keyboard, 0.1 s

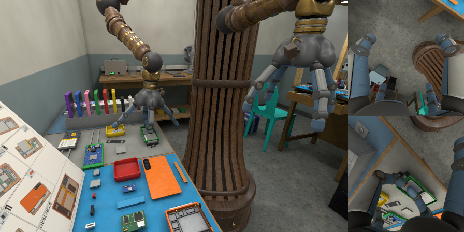R -116 340 702, -11 99 -4, 32 0 -95, 11, tips 0 -15 162, 142 0 161, 0 15 162, -138 0 165. L 312 148 444, 0 100 0, -100 0 2, 195, tips 0 110 179, 110 0 179, 0 -110 179, -110 0 179. Base. Camera 362, 1 37 93, 100 -2 0

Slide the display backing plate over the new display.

R> index 1 0 -1
